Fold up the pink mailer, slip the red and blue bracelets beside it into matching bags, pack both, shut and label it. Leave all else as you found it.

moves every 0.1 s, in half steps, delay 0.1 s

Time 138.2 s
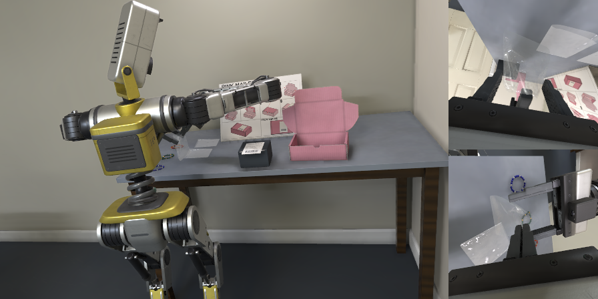C520 R432610617431571516431429516001e531567569 L431615614579558481523500597072e317582608

hold
L502500501500500500538
hold
hold
hold
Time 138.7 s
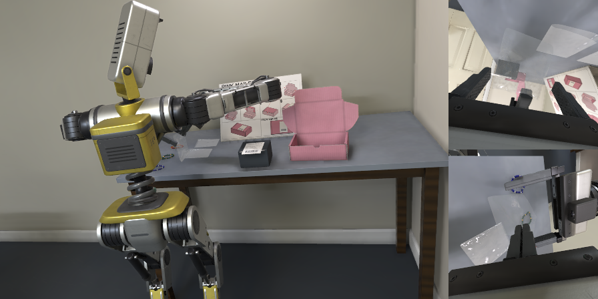C520 R432610617431571516431429516001e531567569 L431615614579558481523500597110e317582608

L496494500
L470470507e477480488
L444448519501500503460e457466478
L441458546507500516460e475456491
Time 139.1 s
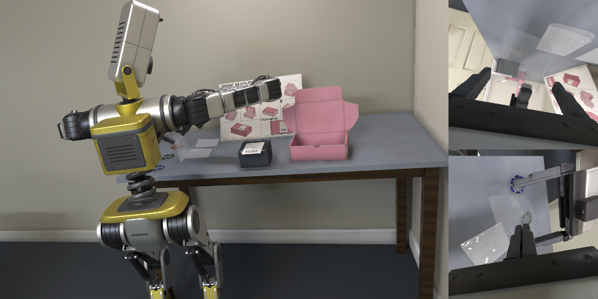C520 R432610617431571516431429517001e531567569 L429613615579558481523500597110e315580607

L452488574514498530460
L470516594519496542476
L479534602522496549500
L484540605522496551500e574458543
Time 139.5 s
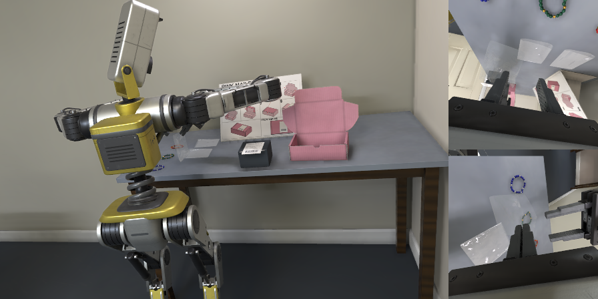C520 R432610617431571516431429517001e531567569 L418610631564576489522495597050e314572608

L483540607522494551500e577460538
L483538607522494551500e585462534
L483538607524494552500e593472529
L483538607524494552500e605476525
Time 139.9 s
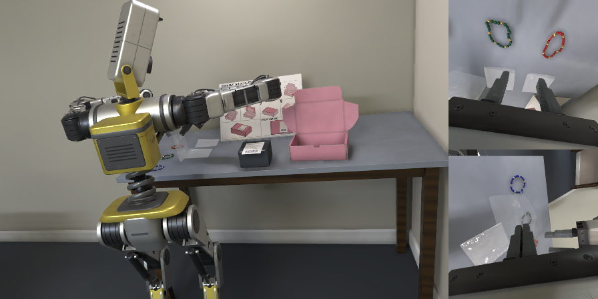C520 R432610617431571516431429516001e531567569 L414618654532595504522488597050e331564616

L483534600522496549500
L489520564514498530500
L495508523507498511500
hold
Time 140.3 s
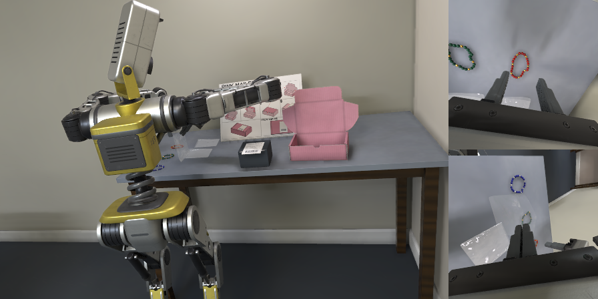C520 R432610617431571516431429516001e531567569 L411623670505599516523483596050e349561620

L502502501502500501500
hold
hold
hold
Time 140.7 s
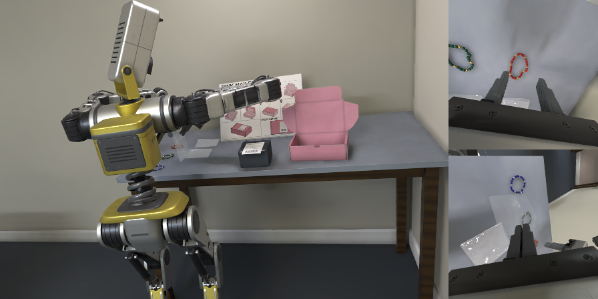C520 R432610617431571516431429516001e531567569 L411624670504598517523482596050e350561620

L519528495486500503505
L539554491475500506500
L542570489475500506500
L529568492483500504500
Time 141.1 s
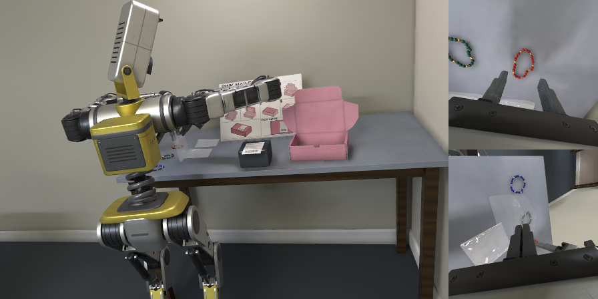C520 R432610617431571516431429517001e531567569 L415629670502600508523492597055e358565620

L515558495492500502500
L506544499
L499524502
hold
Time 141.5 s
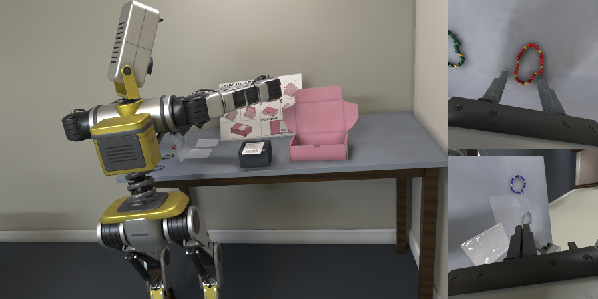C520 R432610617431571516431429516001e531567569 L419642668500600500523500597055e368573619

hold
L500500500
L500500500500500500460
L500500500500500500460
L500500500500500500460
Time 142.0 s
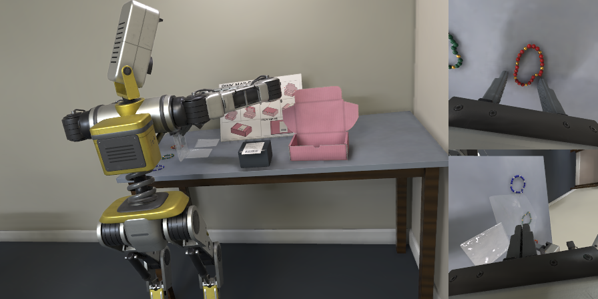C520 R432610617431571516431429516001e531567569 L419643668500600500523500597040e368574619

hold
hold
hold
L500492500
L500458500
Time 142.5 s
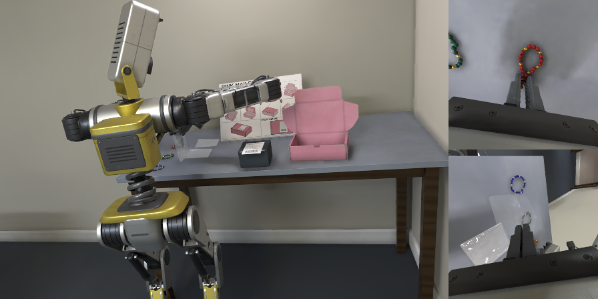C520 R432610617431571516431429516001e531567569 L419643668500600500523500597010e368574619

L500418500e485450505
Re500494500 L500398496e485440505
L499398490499500497500e479442504
L498406473496500491500
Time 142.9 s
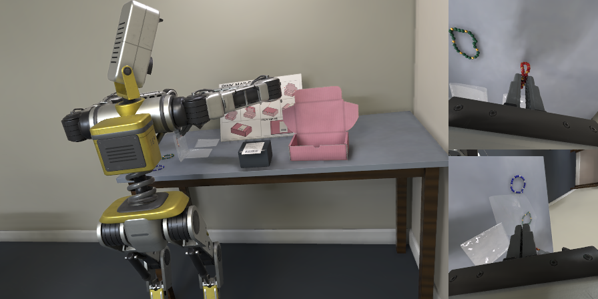C520 R432610617431571516431429516001e531567569 L419625668500600500523500597010e366566620

L494416452495500485500
L492424434493500477500
L490436421493500472500
L490444414492502471500e402486487
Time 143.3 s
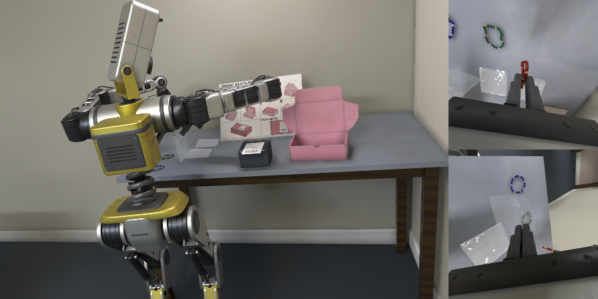C520 R432610617431571516431429516001e531567569 L417608657513599498523499597010e352557620

L490446409492502471500
L490446409490500470500
L489446411490500470500
L489446411490500470500
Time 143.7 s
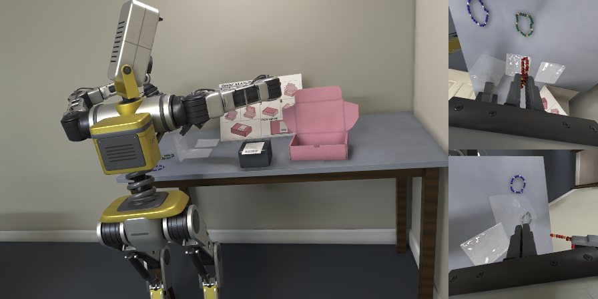C520 R432610617431571516431429516001e531566569 L415596638534594493523499597010e333555616

L492446410492500471500e432502470
L502452417492500471500e449498473
L517462426493502477500
L531478449495502485500
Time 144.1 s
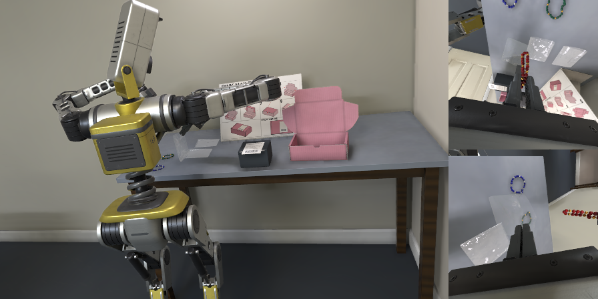C520 R432610617431571516431429516001e531566569 L414586620552585488523499597010e319555610

L542494470497500493500
L548504483
L548508487
L530504493
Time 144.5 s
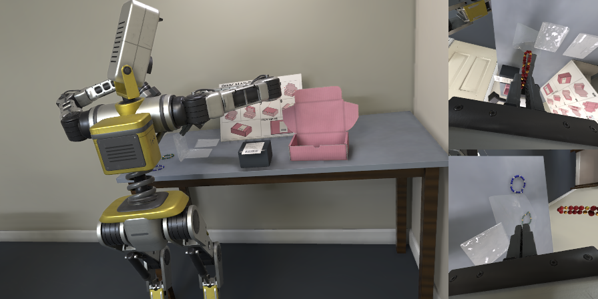C520 R432610617431571516431429517001e531566569 L423584614555582487523500597010e322555612

L510502499
hold
hold
L500500500
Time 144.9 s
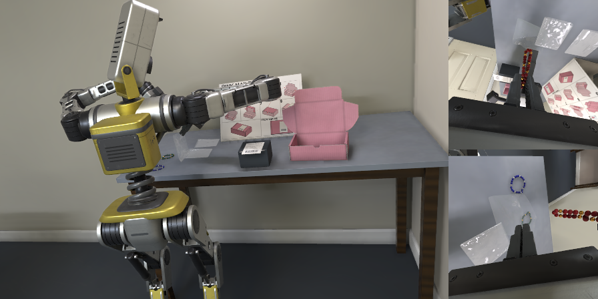C520 R432610617431571516431429516001e531566569 L426585613555582487523500597010e325555613

hold
hold
hold
hold
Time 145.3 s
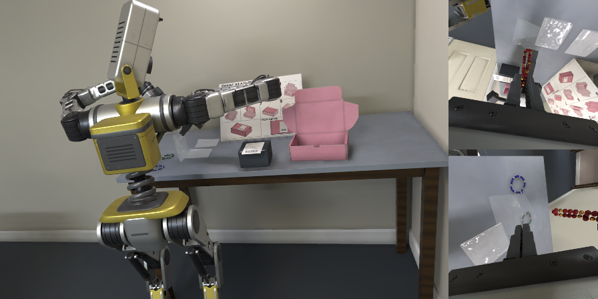C520 R432610617431571516431429516001e531566569 L426585613555582487523500597010e325555613

hold
hold
hold
hold
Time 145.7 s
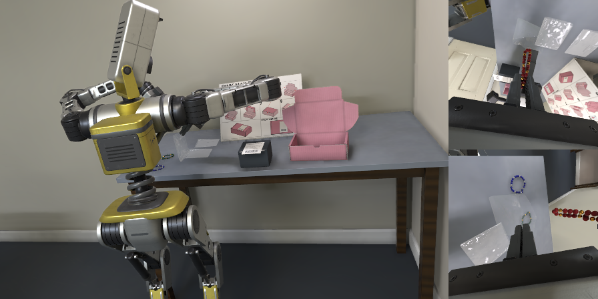C520 R432610617431571516431429516001e531566569 L426585613555582487523500597010e325555613

hold
hold
hold
hold
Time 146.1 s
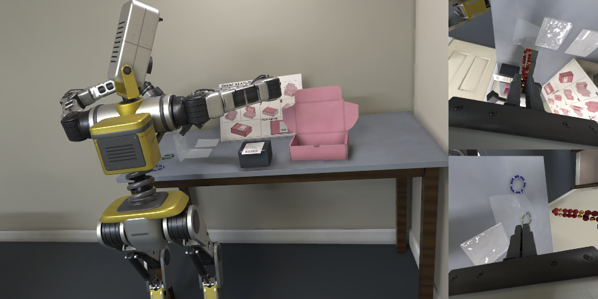C520 R432610617431571516431429516001e531566569 L426585613555582487523500597010e325555613

hold
hold
hold
hold
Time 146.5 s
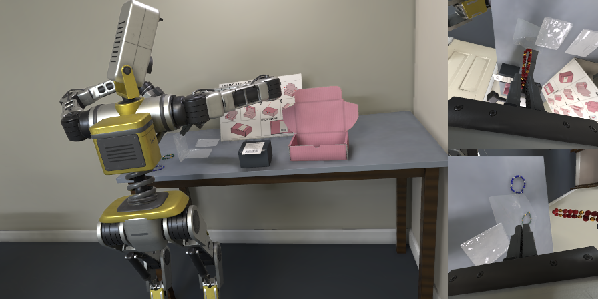C520 R432610617431571516431429516001e531566569 L426585613555582487523500597010e325555613

hold
hold
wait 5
L510512499
L519526495
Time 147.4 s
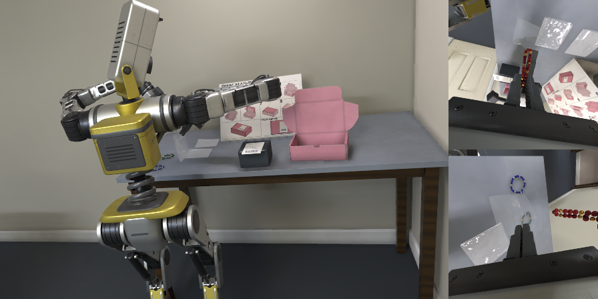C520 R432610617431571516431429516001e531566569 L426585613555582487523500597010e325555613

L524532496
L521532496
L511534497
L503538499e497512501
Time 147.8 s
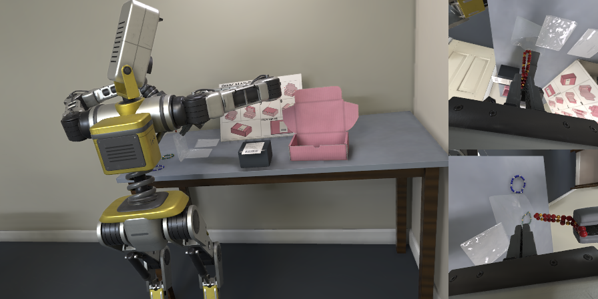C520 R432610617431571516431429516001e531566569 L430591613555582487523500597010e329557615

L497542501
L497546501
L496550500
L494548501
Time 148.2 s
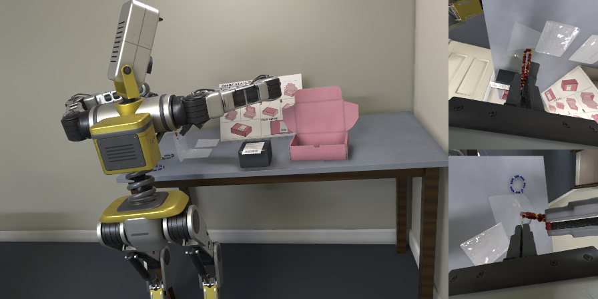C520 R432610617431571516431429516001e531566569 L430600613555582487523500597010e328561615

L494530501
hold
L500502500
hold
